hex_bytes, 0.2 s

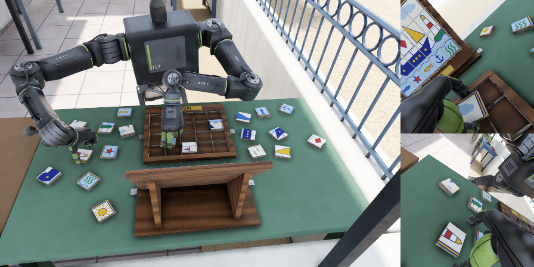R -396 762 678, 1 100 0, 14 0 99, 79, tips 15 0 124, 24 94 126, 7 94 126, -10 40 66, -21 39 60. L -97 749 736, 0 100 2, -2 -2 100, 51, tips 15 -15 124, 24 -81 125, 7 -81 125, -10 -43 56, -22 -42 51. Base. Camera 793, 2 70 72, 100 -3 0

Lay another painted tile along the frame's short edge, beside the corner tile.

8657E78348048058132D280080080080080080080080080080080080080080080097876782C7FB80570C9FB800800800800800800800800800800800800800800800800800800
